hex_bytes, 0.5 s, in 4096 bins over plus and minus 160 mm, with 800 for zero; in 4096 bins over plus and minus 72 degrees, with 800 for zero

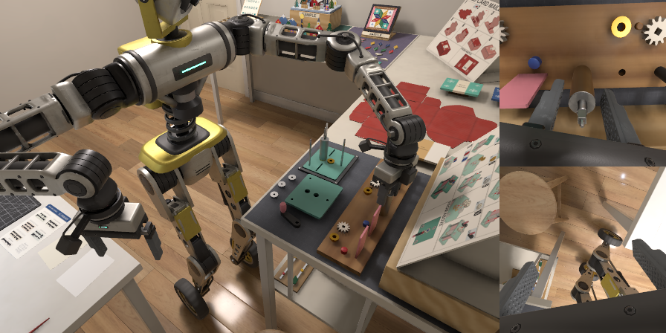R -284 519 371, 0 100 0, -99 0 12, 110. L 316 631 586, 0 100 0, 80 0 60, 44. Base. Camera 715, -5 65 76, 100 8 0

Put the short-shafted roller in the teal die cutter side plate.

80080080080080080000080C804732800800800FFF800800800
